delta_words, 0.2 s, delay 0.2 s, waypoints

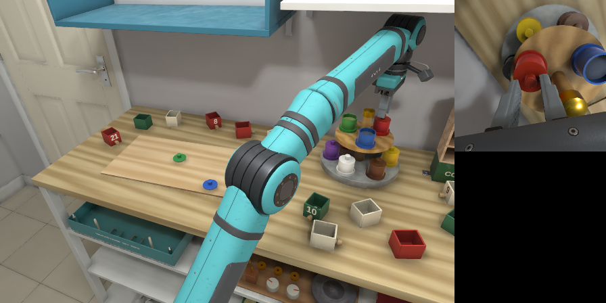R 433 457 834, 0 100 0, -64 0 -77, 25. Camera 641, -3 57 82, 100 6 0

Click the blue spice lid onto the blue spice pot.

R left 60 up 10 away 40 ccw 7 open 3
